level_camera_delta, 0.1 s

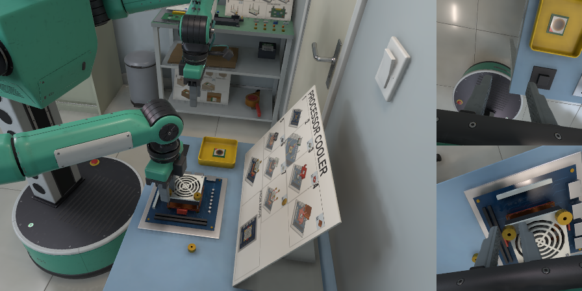R -96 597 515, 0 100 -1, 26 1 97, 27. L -48 536 835, -1 100 -1, -13 -1 -99, 48. Camera 675, 3 66 76, 100 -4 0

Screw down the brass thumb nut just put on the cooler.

R501500499499441500500 L500500500
